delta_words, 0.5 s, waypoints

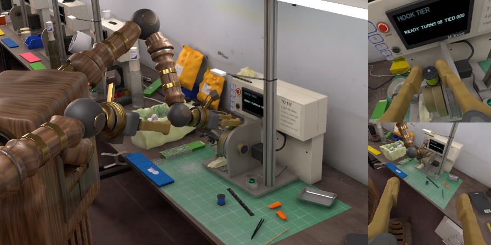R -115 448 1039, 39 41 82, 88 9 -46, 100. L 113 689 1566, 77 36 52, 56 0 -83, 24. Camera 881, -2 40 92, 100 6 0

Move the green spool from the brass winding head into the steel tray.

R right 0 tipaway 0 L up 35 close 24
